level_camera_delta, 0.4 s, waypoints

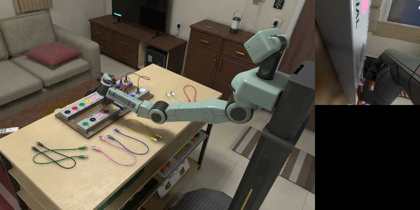R -194 866 1419, 57 45 68, -73 -11 68, 0, tips 23 42 129, 25 66 131, 8 55 75, -13 52 67. Base. Camera 931, 5 58 81, 100 -9 0

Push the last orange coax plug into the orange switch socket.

R503518499500500499501t503521488i505478486m500500500r500500500 B500500500
